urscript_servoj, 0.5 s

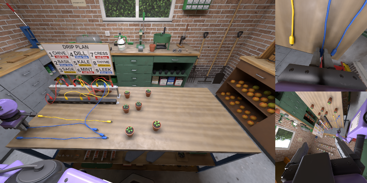R joints 152 83 94 89 98 131 -97, 311 -365 561, 37 78 -51, -89 14 -44, 94. L joints 46 113 102 75 -60 -73 98, 215 798 40, -8 23 -97, -93 -37 -1, 14. Torso joints 706. Base. Head 15 42. Camera 131 23 609, 72 19 -67, 26 -97 0
servoj([2.6587, 1.4521, 1.6402, 1.5462, 1.7089, 2.2826, -1.6957]) # right
rq_move(0) # right
servoj([0.8072, 1.9685, 1.7721, 1.3168, -1.0505, -1.2738, 1.7079]) # left
rq_move(218) # left
set_torso([0.706])
set_base([0.000, 0.000, 0.0000])
set_head([0.2634, 0.7340])

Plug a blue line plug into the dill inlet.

servoj([2.6591, 1.4535, 1.6403, 1.5461, 1.7078, 2.2844, -1.6973]) # right
servoj([0.8461, 2.0890, 2.0101, 1.1825, -0.6250, -1.6227, 1.9872]) # left
rq_move(255) # left
set_base([0.000, 0.000, 0.0003])
